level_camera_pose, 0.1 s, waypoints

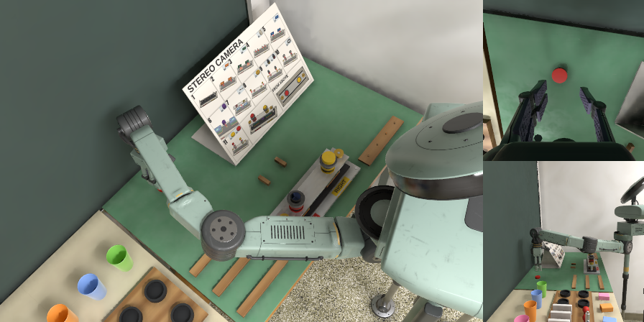R -362 1108 683, 1 100 0, 54 -1 84, 58. Base. Camera 2007, -10 84 54, 99 11 0
R409777421501600500554499584058 B500500500

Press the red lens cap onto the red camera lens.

R405783421500600500557500582058
